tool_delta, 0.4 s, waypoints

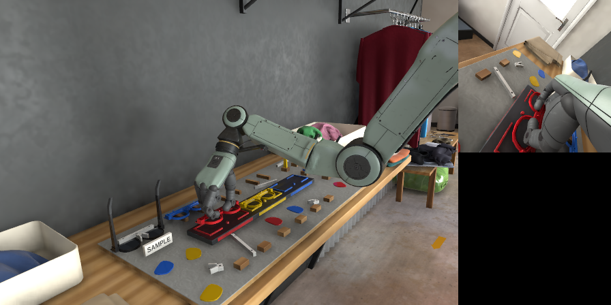R -45 390 822, 0 100 0, -61 0 -79, 11, tips 22 35 129, 24 75 131, 8 55 76, -14 52 68. Base. Camera 436, -1 26 97, 100 5 0

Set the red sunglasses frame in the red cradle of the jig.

R500499511500500501489t500508497i501492497m500500500r500500500 B500500500
